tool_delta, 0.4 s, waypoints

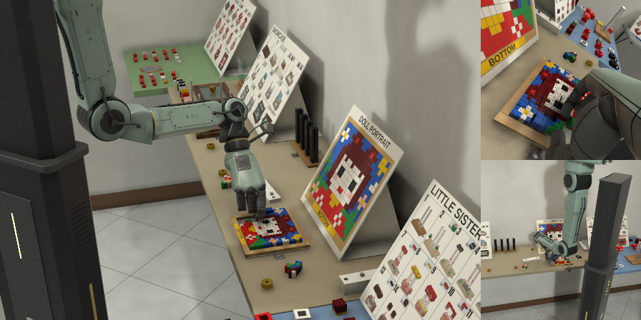R -1 912 1617, 7 100 3, 18 2 -98, 14, tips 22 33 129, 23 77 131, 8 53 76, -13 51 68. Base. Camera 940, -2 43 90, 100 5 0

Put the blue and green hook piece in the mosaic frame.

R502499505500500500486t500506497i501493497m500500500r500500500 B500500500
